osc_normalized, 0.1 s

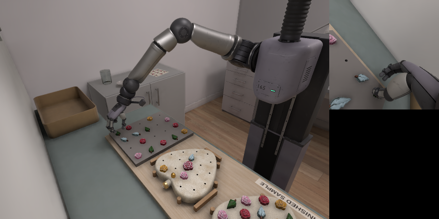R 586 -372 80, 0 1 -100, 100 3 0, 28, tips 13 19 105, 19 60 105, 5 60 105, -8 34 55. Base. Camera 808 309 569, -49 -71 -51, -81 59 -5

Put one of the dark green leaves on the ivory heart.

[0.002, -0.042, -0.030, -0.007, 0.005, -0.012, 0.30, 0.000, 0.000, 0.000, 0.000, 0.000, 0.000, 0.000, 0.000, 0.000, 0.000, 0.000, 0.000, 0.000, 0.000, 0.000]
